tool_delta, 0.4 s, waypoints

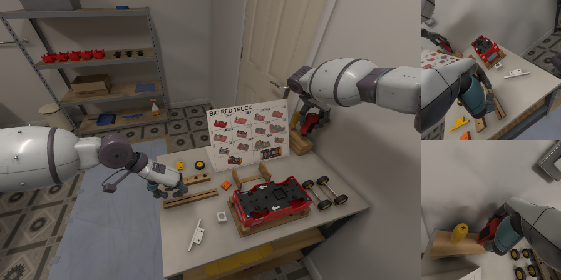R 493 489 689, 1 100 -1, 99 -1 -15, 38, tips 21 26 153, 34 81 155, 9 89 155. L -142 548 326, 1 100 0, -99 1 -10, 4, tips 24 -41 134, 27 -76 136, 9 -54 93. Base. Camera 664, 0 66 76, 100 0 0

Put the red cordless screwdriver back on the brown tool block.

R500500499500500500503t500499500i500501500m500502500 L500500500t500500500i500500500m500500500 B500500500
